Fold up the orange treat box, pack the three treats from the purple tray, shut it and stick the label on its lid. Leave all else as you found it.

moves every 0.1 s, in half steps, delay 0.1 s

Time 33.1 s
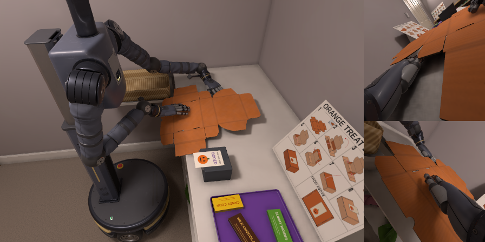C541 R484703484524596514582472549030t555603575i527643597m504654602r483645597l460621588e406675399 L546708532519591463456542579028t555396574i526359600m504347602r482355598l460379588e455656553

R497536497r500499501 Lt501500500m501500500
Rm501497504r500499502
R497514497i500499502r500499502l500501498 Lt499499500
Rr500498503 Lt499500500
Rm501495506r500496504l500502498
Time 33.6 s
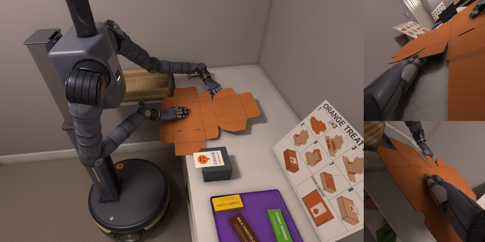C541 R484708484527595516581469549033t555603575i527646594m504657597r482648594l460622587e405675399 L546708532519591463456542579028t556396575i526359600m505347602r482355598l460379588e455656553

Ri499497504m501494507r500496505l500502497
Rm501493508r500495506 Lt499499499m499499499
Rm501493508r500496505l499502497 L500496500500502500500
Ri500498502m502493509r500495506l499502497 L492478500499506501500
Ri500498502m502492509r500495506l499502497 L482454498499510501500t502500499
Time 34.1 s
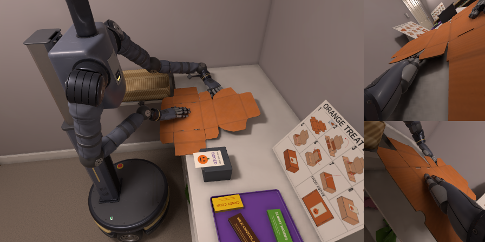C541 R484708484528595516581468549032t555603575i527645595m504656598r482647595l460622586e405675399 L546707532519591463456541580028t554396575i526358600m504347602r482355598l460379588e456656553

Ri500498503m502491510l500501499 L469446496497516506500t502500499
R497516497i500496504l500502498 L462450497494520508500t505501499m501499500
Rm501490511l500501498 L453460496494522511500t505501498
Ri500498502m501490511l500502497 L444468495494522514500
Ri499497503m501490511r500495505 L437480493495520515500t506502499i502497496m500501501e476496524
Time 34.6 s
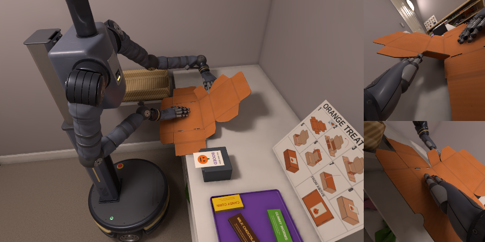C541 R484707484529594517581467549031t555603575i527643597m504655600r483646597l460623586e404675398 L536694531506591458466541584027t551394574i525359600m504346601r482355598l460379587e452654558

Rm501490510l499502498 L434490493495516513500t506502500i503497495
Rr499495505l499501499 L432502494498510507500t502501501i504497495
Rm501491509l499501498 L432514494500504500500t499500501i504497495
Ri499498503 L437520493502496490500i505497494
Rr499497503l500501498 L441522494504490483500i505497495
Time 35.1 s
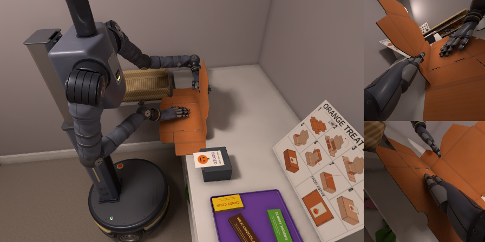C541 R484708484528594517581467549029t555603575i527642598m505653602r482644599l460623585e405675398 L518694529497590456470541586029t556396574i524357598m504347602r482355598l460379587e440656563

Ri499498502l500501499 L445526493507486480500i506499496
Ri499498502l500502498 L452532492508486482500i507502500l500498497
Rr500497503 L492516497505498493500i507502500
Rr500497503l500502498 L537492502501512507500i508505504
L566478504499516511500i508503503
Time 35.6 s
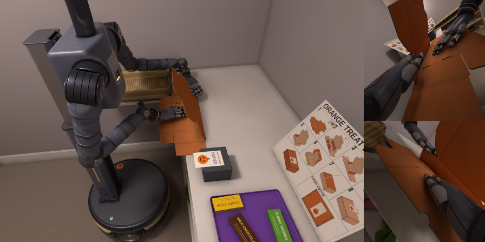C541 R484707484529594517581466549030t555603575i526643597m504653602r482644598l460624585e404675398 L510697528510590458466543584031t556396574i524354591m504347602r482355598l460379587e421659565

L575480505500514508500i509501501
Rr500497503 L573490509501510501500i507500500
L571502516500508497500i503500501
Ri500499501 L567520523502504496500i503500501
L561530531503502494500i502500502
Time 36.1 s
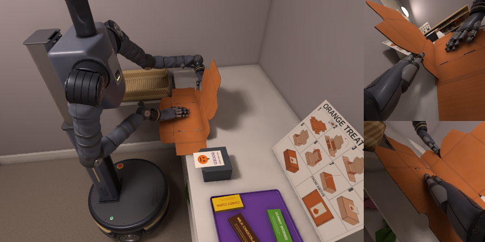C541 R484708484528594517581467549029t555603575i526643598m505653602r483643599l460624584e404675398 L528695531501590456473543586029t556396574i533357594m504347602r482355598l460379587e447655561

Rm500492508r499498503 L534522558509502495500i497500502
L509504587516504496500
Ri499499501r499499502 L495494605518506499500i494500501
Rm500492508 L490492601518506499500
Ri500499501r499499501 L471484575518504499500i497500500
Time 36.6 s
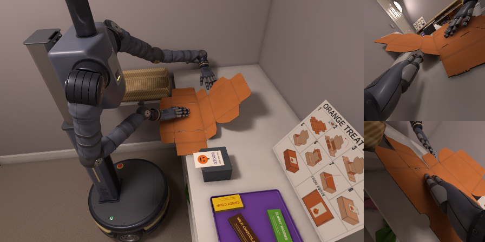C541 R484708484528595516581467549030t555603575i526643597m504653602r482645598l460624584e405675398 L533697552502594466477534591030t556396574i529356597m504347602r482355598l460379587e460645562

Rr500497503 L448476544518504499500
Ri500499501m500492509 L426468516517506501500e401512555
Rr500498502 L414464497514506501500e390504554
Rr500499501 L416462479511504501500
Ri500499502 L425462463511504501500
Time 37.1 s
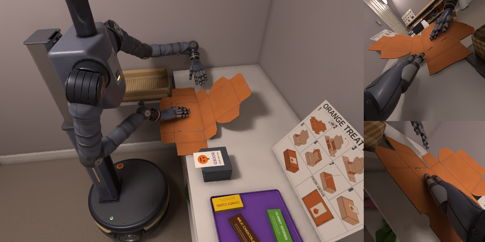C541 R484708484528595516581468549030t555603575i526643597m505654602r482645598l460624584e405675398 L516690560502598482482518597029t556396574i527356597m504347602r482355598l460379587e442644575

Rm500492508 L442468442511506501500
Rm500491509 L458472424510506502500
Ri500499501m500492508 L472476409510506502500
Ri501500500m500491509 L479478403510504502500
L482478397508504503500
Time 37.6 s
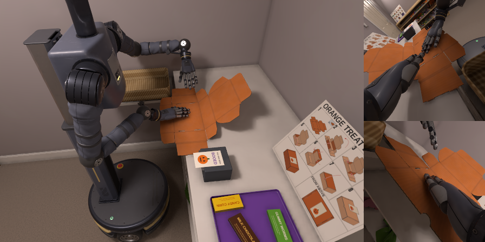C541 R484708484528595516581468549030t555603575i527644597m505654601r482645597l460624584e405675399 L503681541501600493486507599029t556396574i527356597m504347602r482355598l460379587e426642580

Ri500499501 L485478400508504503500
Ri500498502m499491510 L490486433506504500500
Rr500498502 L496494474
hold
Rm499491509
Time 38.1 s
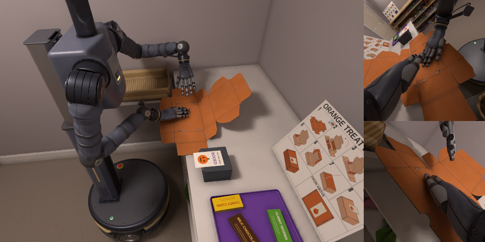C541 R484708484528595516581468549031t555603575i527644596m504654601r482645597l460624584e405675399 L499677524500600499489501599030t556396574i527356597m504347602r482355598l460379587e429645577

hold
hold
Rm500490510 L503502500
L504502502
hold
Ri500498502
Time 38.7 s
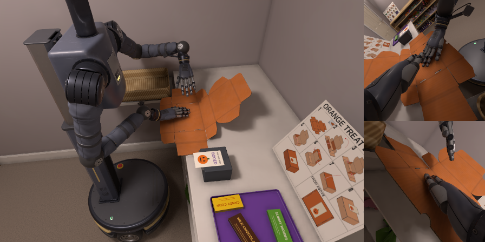C541 R484708484528595516581468549030t555603575i527644597m504654601r482645597l460624584e405675399 L500678524499600498489502599030t556396574i527356597m504347602r482355598l460379587e429645577

Rm499490510
hold
Lt501501501i500501502l500499498
Lt516514508i498508508m500504504r501501501
Lt523541526i497517517m500518514r502508508l501500500
Lt507570542i495526521m500531519r503517514l504505505
Lt467589543i496525517m499532515r504524518l507508508
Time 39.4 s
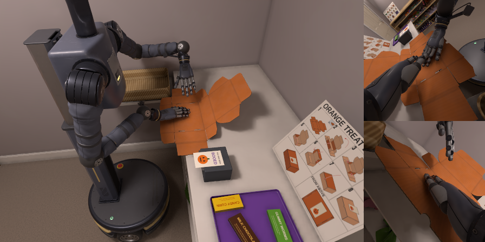C541 R484708484528595516581468549030t555603575i527643597m504654602r482645597l460624584e405675399 L500678524500600498489502599036t570409583i525364605m504353608r483357600l461380589e429645577

Lt445577526m500528509r503525515l508510509
Lt454549508i499512505m500517504l506506505
Lt472524497m500510502r501513505l504506504
Lt489510497r501507502l502505504
R497514497 L501502499t493504498
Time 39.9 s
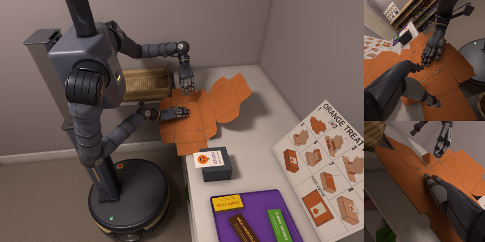C541 R484708484528595516581468549030t555603575i527643597m504654602r482645598l460624584e405675399 L500678524500600498489502599096t522508625i521396625m504392625r487388620l471393600e429645577

hold
R497516497e508488500 Lt498501500r500501500e497490497
Rm500490510e508476500 L501502501e496482496
Re507470502 Le495478494
Re506468503 Le493476493
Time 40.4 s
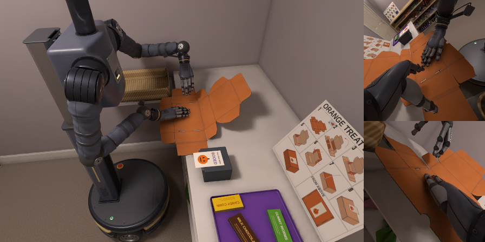C541 R484708484528595516581468549030t555603575i527643597m504654602r482645598l460624584e405672398 L500678524500600498489502599096t515513623i521399626m504394625r488393621l472396602e429643577

Re506464503 Le493474493
Ri500499502e507462505 Le495472491
Rm500489510e507462505 Le495472491
Re508466506 Le495474491
R499514496i500499501r501499501e508470506 Le496478493
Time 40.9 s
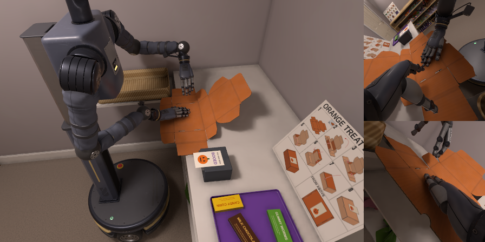C541 R484708484528595517581468549030t555603575i527644597m504653602r482645598l460624584e405662399 L500678524499600498489502599096t515512623i521399626m504394625r488393621l472396602e427636575

Rm500489511e508476506 Le497480494
Ri501500500e508482503 L503498500e499486496
L501498499e500492497
Ri501500500m500489512
Ri500499501
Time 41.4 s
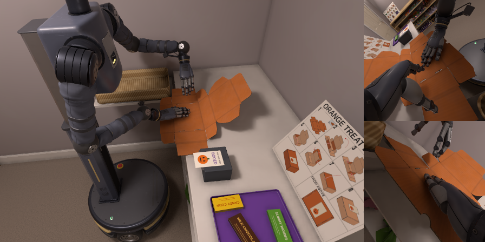C541 R484708484528595516581468549030t555603575i527644596m504653601r483645597l460624584e405656400 L500678524500600498489502599096t515512623i521399626m504394625r488393621l472396602e426632573

hold
Ri500499500m500490511 L501500501
Rm500490510r500499502
Ri500498501m500489511
hold
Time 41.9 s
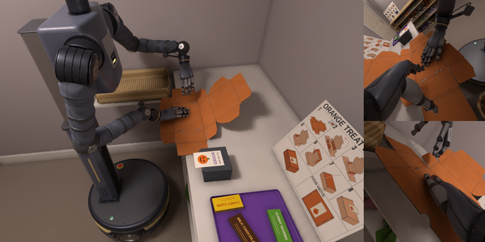C541 R484708484528595517581467549030t555603575i527644596m504654602r483645597l460624584e404656400 L500678524500600498489502599096t515512623i521399626m504394625r488393621l472396602e426632573

Rm500490510r499500500
Ri500500501r500500501
hold
hold
Ri499498502m499489510
Rr500498502
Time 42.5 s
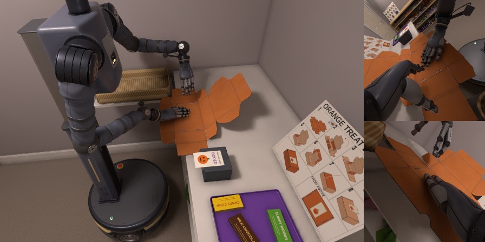C541 R484708484528595517581468549030t555603575i527644596m504654602r482645598l460624584e404656400 L500678524500600498489502599096t515512623i521399626m504394625r488393621l472396602e426631573

Rm500489510r500499500
Ri500498502m500489510r500499501
Rm500488511r500500499
Ri500498502r500500499
Rm500488511r500500498
Rr500501498
Ri499498502m500488511r500501497
Rr500501497
Rm500488512r500502496
Rr500503495
Rr500503493
Rm500490510r500504493
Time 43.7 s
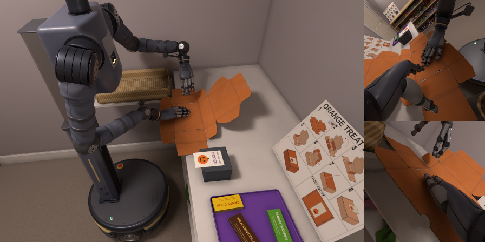C541 R484707484528595517581467549029t555603575i526642598m504653603r482644598l460624584e404656400 L500678524500600498489502599096t515512623i521399626m504394625r488393621l472396602e426631573

hold
Ri500499503r500499502
hold
Ri500500501
Ri500498502r500498503
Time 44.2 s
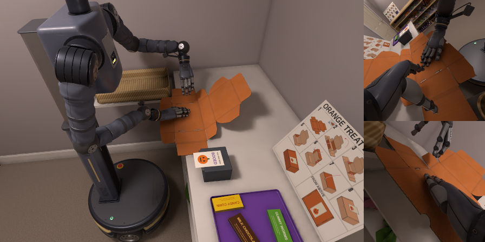C541 R484708484528595517581467549030t555603575i526643598m504653602r482646596l460624584e404656400 L500678524500600498489502599096t515512623i521399626m504394625r488393621l472396602e426631573

Ri500497504
Ri500497503
Ri500499501m501490511
Ri500498502
Ri501500500
Ri501500500m500491510
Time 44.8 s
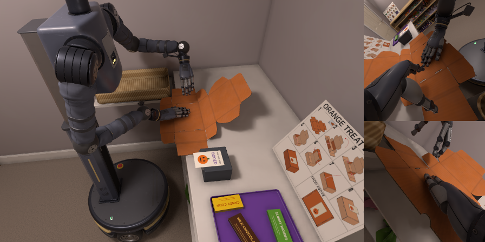C541 R484708484528595517581467549030t555603575i527644597m505654602r482645597l460624584e404656400 L500678524500600498489502599096t515512623i521399626m504394625r488393621l472396602e426631573

Rm500490510
Ri500500499
hold
Ri500499501m500490509
hold
Rm500489510
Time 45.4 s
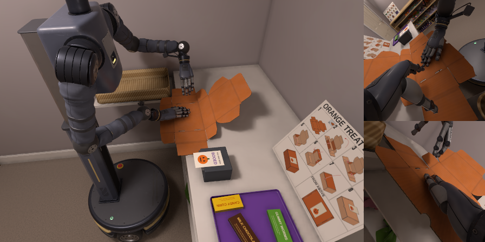C541 R484708484528595516581468549031t555603575i527644596m504654601r482645597l460624584e404656400 L500678524500600498489502599096t515512623i521399626m504394625r488393621l472396602e426631573

Rm500489511
Rm500488512r500499501
hold
Ri499499501
hold
hold
Ri500499501m500488512
Rr500499501
hold
Ri500499502
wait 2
Rr500499502
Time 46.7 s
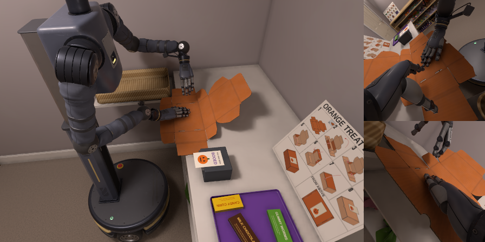C541 R484708484528595517581468549030t555603575i527644597m504653602r482645597l460624584e404656400 L500678524500600498489502599096t515512623i521399626m504394625r488393621l472396602e426631573

Ri500498502
hold
Rr500499500
Ri500499500r500499501
Rr499500500
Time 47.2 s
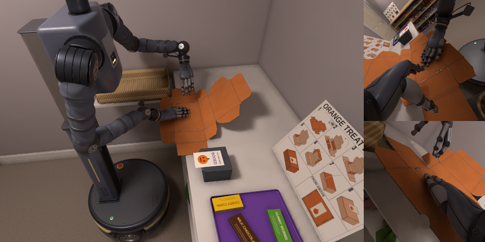C541 R484708484528595517581467549030t555603575i527643597m504653602r482645598l460624584e404656400 L500678524500600498489502599096t515512623i521399626m504394625r488393621l472396602e426631573

Rr500499501
Ri499498502r500499500
hold
Rm500488512r500499501
Rr500498502
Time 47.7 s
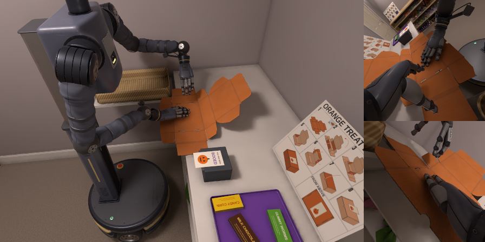C541 R484708484528595517581468549030t555603575i526643597m504653602r482645597l460624584e404656400 L500678524500600498489502599096t515512623i521399626m504394625r488393621l472396602e426631573

Ri500498503
hold
Rr500500501
Ri500500501
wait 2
Ri500497503
Ri500496504
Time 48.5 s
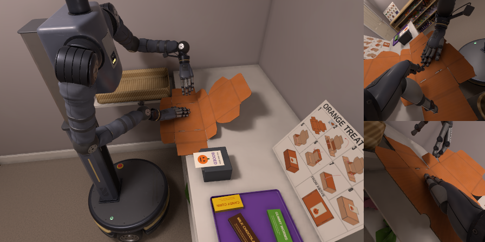C541 R484708484528595517581467549030t555603575i527644597m504653602r482645598l460624584e404656400 L500678524500600498489502599096t515512623i521399626m504394625r488393621l472396602e426631573

Ri500497503
Ri500499500m501489511
Ri500500499r501500500
hold
Ri500499501
